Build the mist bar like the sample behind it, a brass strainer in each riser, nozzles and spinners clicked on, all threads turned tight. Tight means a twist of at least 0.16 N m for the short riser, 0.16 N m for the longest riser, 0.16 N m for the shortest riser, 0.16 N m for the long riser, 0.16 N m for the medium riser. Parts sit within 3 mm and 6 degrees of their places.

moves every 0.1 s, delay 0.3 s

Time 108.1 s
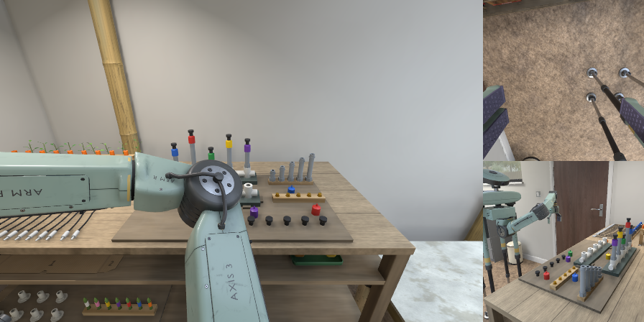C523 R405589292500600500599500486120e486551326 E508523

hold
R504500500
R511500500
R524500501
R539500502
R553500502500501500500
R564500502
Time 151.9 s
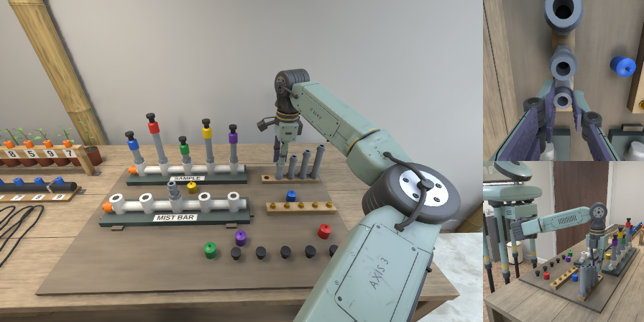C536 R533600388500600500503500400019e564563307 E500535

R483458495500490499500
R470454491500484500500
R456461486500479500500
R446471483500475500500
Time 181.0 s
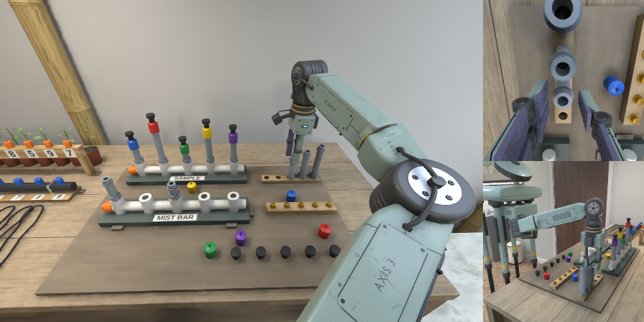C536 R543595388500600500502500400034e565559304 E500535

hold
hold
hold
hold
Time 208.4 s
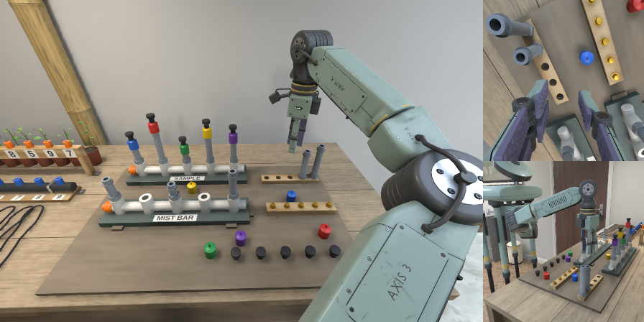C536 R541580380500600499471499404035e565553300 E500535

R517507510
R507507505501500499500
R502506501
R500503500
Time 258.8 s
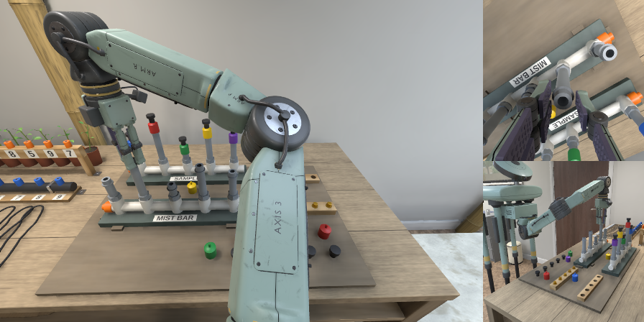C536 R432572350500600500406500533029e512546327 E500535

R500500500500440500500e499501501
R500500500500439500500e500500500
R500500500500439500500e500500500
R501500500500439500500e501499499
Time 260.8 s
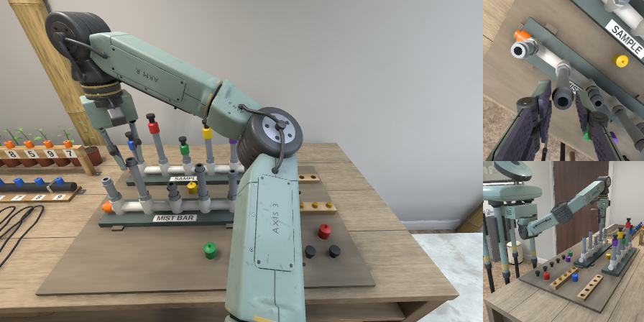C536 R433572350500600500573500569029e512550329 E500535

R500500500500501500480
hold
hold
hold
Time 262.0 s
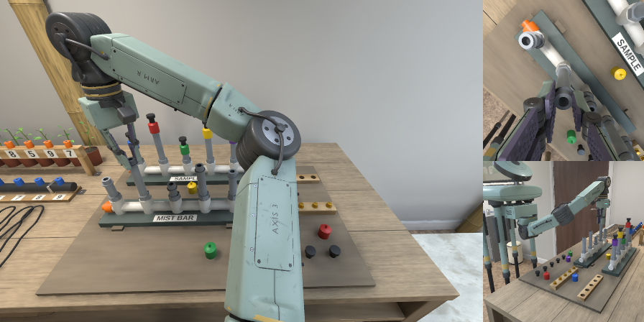C536 R433572350500600500563500578018e511551329 E500535

R500500500500558500500
R500500500500558500500
R500500500500558500500e505480488
R500500500500559500500e503486491
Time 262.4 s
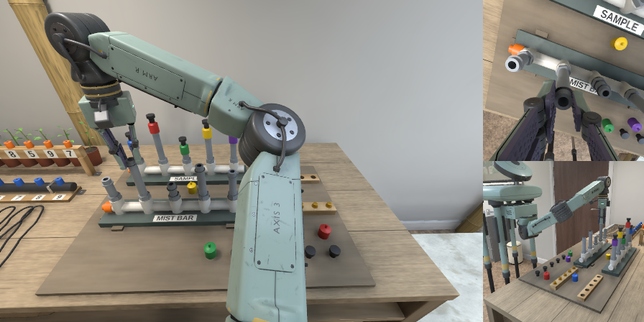C536 R433572350500600500599500516018e513546327 E500535

R500500500500559500500e501493495
R500500499500559500500e500499499
R500500499500559500500e500499500
R500500500500557500500e499503502
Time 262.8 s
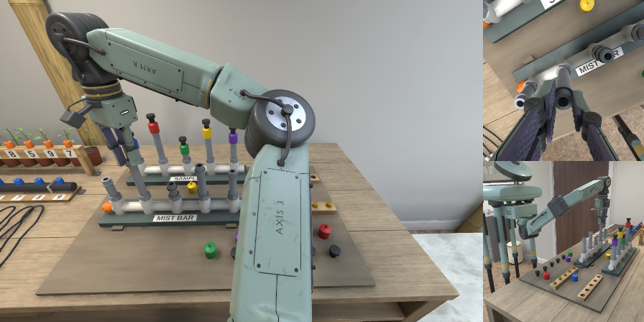C536 R433572350500600500585500447018e514541324 E500535

R500500500500558500500e499499500
R500500500500559500500e499501501
R499500499500559500500e499497499
R499500500500559500500e499500500
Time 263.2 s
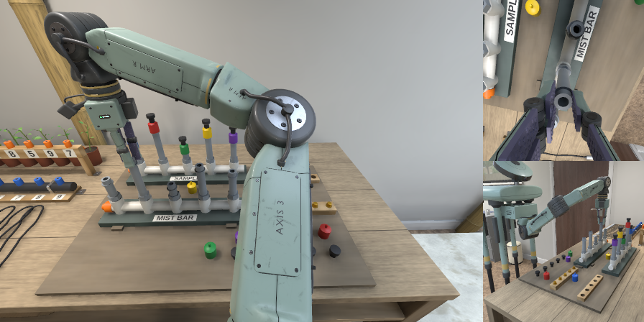C536 R433572350500600500517500401018e514540324 E500535

R500500500500558500500e499500500
R500500500500558500500e499502502
R500500500500558500500e500499499
R499500500500559500500e499500500
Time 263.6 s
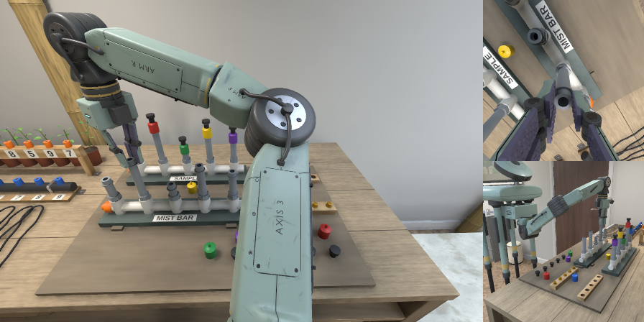C536 R432572350500600500438500422018e514540323 E500535

R500500500500558500500e500498499
R500500500500559500500e500500500
R500500500500558500500e500502501
R500500500500558500500e500501500
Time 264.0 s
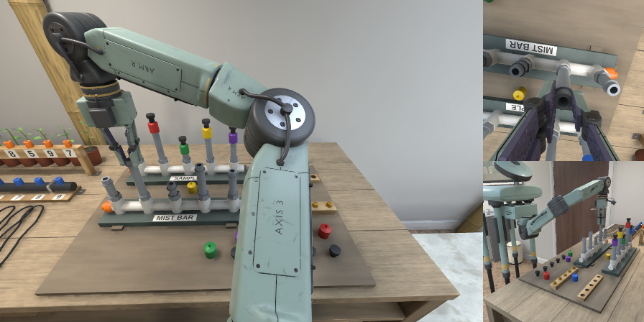C536 R432572350500600500400500494018e514540323 E500535

R500500500500557500500e500499500
R500500500500547500500e500502501
R500500500500533500500
R500500500500518500500
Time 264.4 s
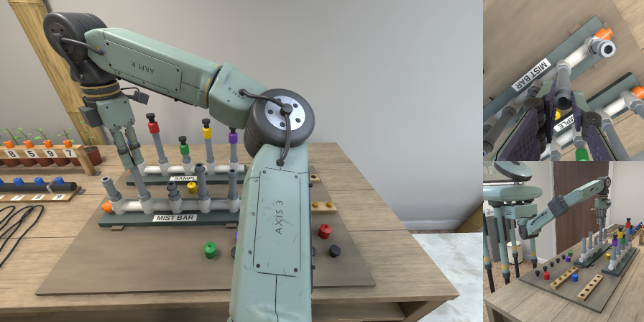C536 R433572350500600500427500568019e514540323 E500535

hold
hold
hold
R500500500500501500513
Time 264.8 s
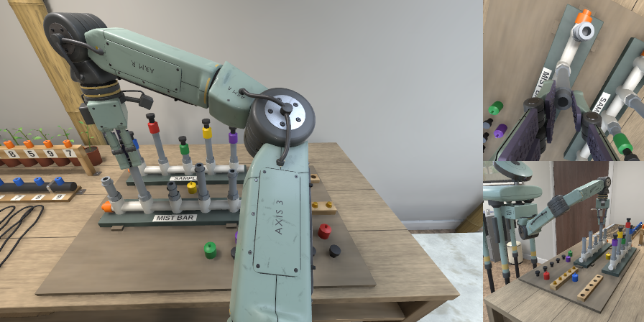C536 R432572350500600500459500591018e514540323 E500535

hold
hold
hold
hold
hold
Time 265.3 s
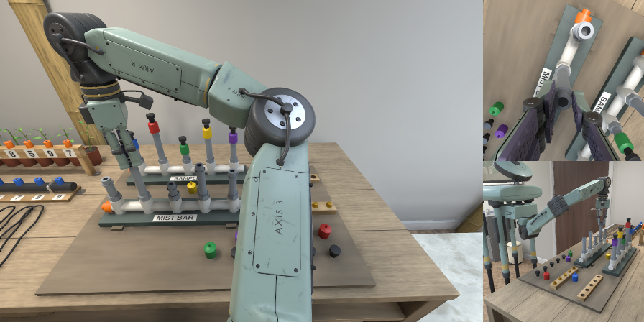C536 R432572350500600500460500592022e514540323 E500535

R500496500
R500490500
R504484500500498500495
R511479500500494500500
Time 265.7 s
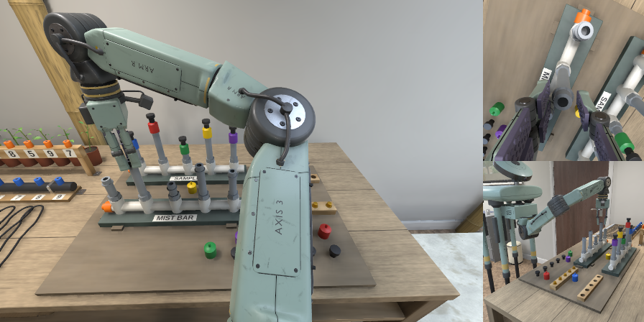C536 R432572350500600500460500592031e514540323 E500535

R525480501500484500500
R540485501500471500500e529508499
R550492502500461500500e537517501
R550497502500455500500e538516498
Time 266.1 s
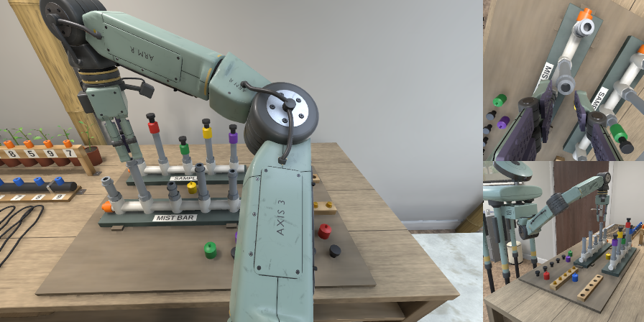C536 R436565350500600500455500589026e514538322 E500535

R545500501499453499500e535509492
R541501500499453499500e532503488
R539502501500452499500e531502486
R536503501500453499500e528502485
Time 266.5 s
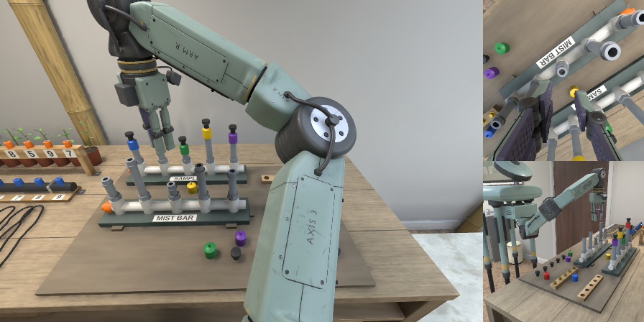C536 R455562351499600501414499551026e528542321 E500535

R535503501500451499500e527502485
R535502501499452500500e525502485
R534502501500452500500e524502484
R534503501500451499500e522503484
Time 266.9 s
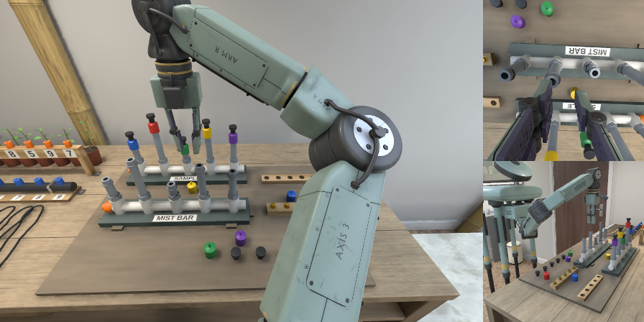C536 R471563351500600500401500485026e541544316 E500535

R532503500500452499500e520502485
R532503501500453499500e520503484
R532505501500453500500e520504484
R532507501500451500500e520506484
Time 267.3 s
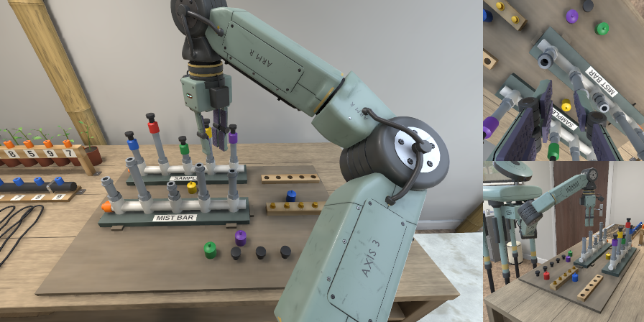C536 R485564352500600500434500425026e551545309 E500535

R531510501500452499500e519508486
R531512501500453499500e518511487
R531516500499452499500e518512486
R530519500499453500500e518504479
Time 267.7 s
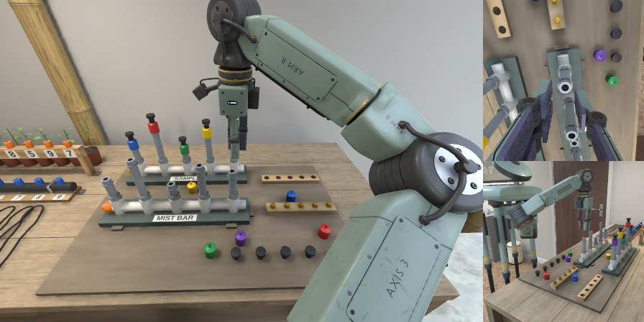C536 R498566352499600501497501400026e560547302 E500535

R528524501500452500500e518496471
R526529501500452500500e517504477
R524536501500452499500e516513483
R521544501500452500500e517519485
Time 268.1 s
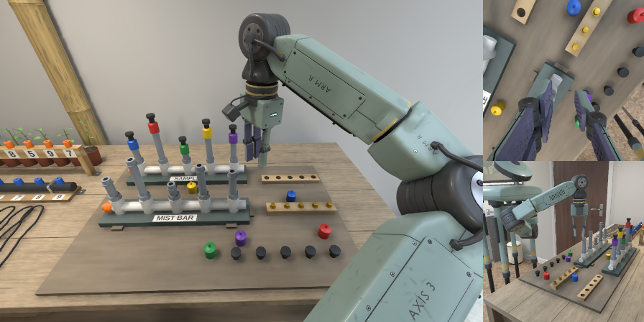C536 R511574352499600500560500420026e568551295 E500535

R516547500500457500500e515519487
R511546500500466500500e513521491
R506542500500478500500e508510491
R503532500501490500500e505504492
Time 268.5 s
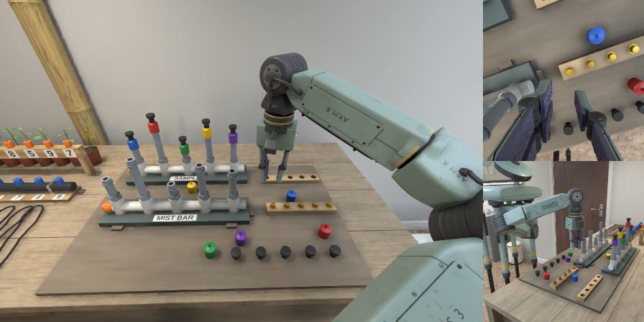C536 R521590353500600500597500476026e575555287 E500535

R501521500e503502495
R500513500
R500508500
hold
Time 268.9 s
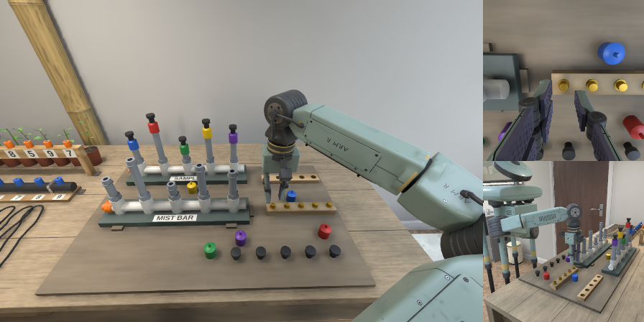C536 R523605353500600500600500503026e579560283 E500535

hold
hold
R501505501
R501511501
R501513501
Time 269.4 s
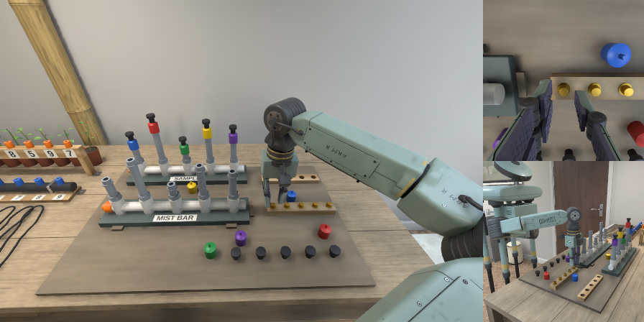C536 R523608353500600500600500503026e579561283 E500535

R500510500
R500505500
hold
R500500500
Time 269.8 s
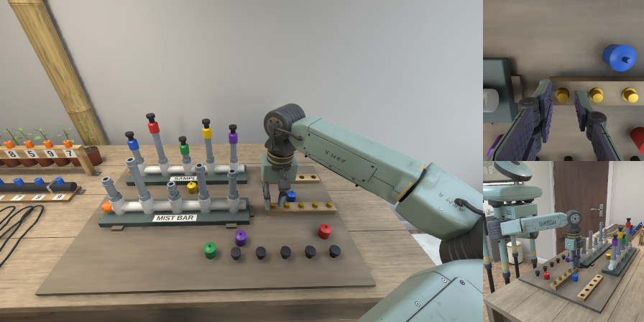C536 R524612353500600500600500502026e580563283 E500535

R500500500499500500482
hold
hold
hold
hold
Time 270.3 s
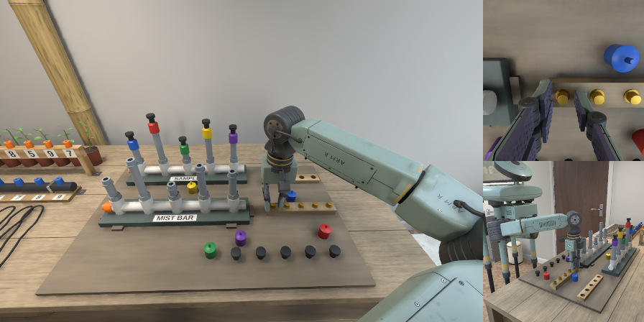C536 R523613353500600500600500502025e580564283 E500535

hold
hold
hold
R500494500
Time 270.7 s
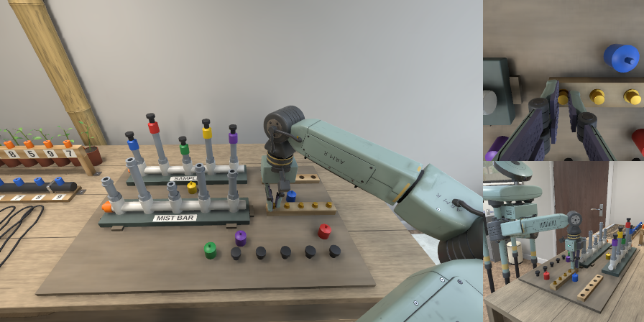C536 R523613353500600500600500502011e580564283 E500535

R500486500
R500474500
R499465500
R495452500
R490442500
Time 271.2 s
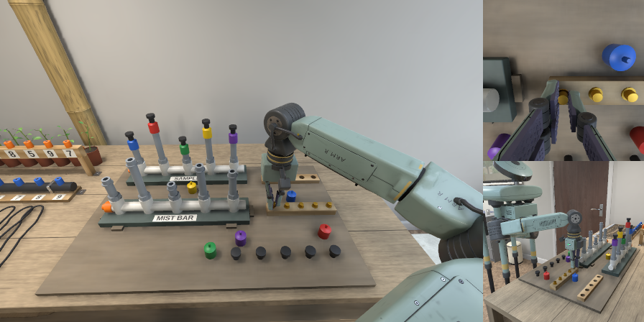C536 R523611353500600500600500502010e580562283 E500535

R481437499e480465508
R472439499e475464511
R460447499e471466516
R450455499
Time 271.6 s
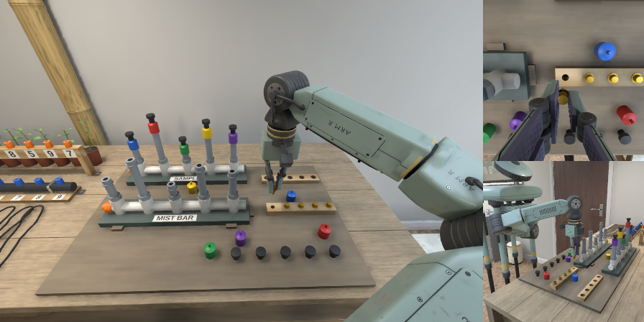C536 R522592353500600500600500502010e576554284 E500535

R442466499e465478527
R436475498e463489534
R434485498e462492534
R433491498e459498537
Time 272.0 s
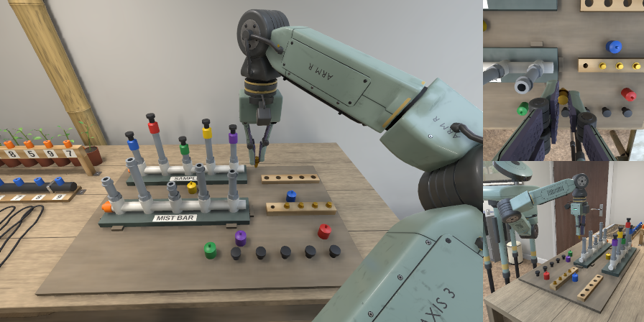C536 R506569352500600500600500502010e564540291 E500535

R430493498e454498534
R431494499e451501533
R433493499e447501530
R432494498
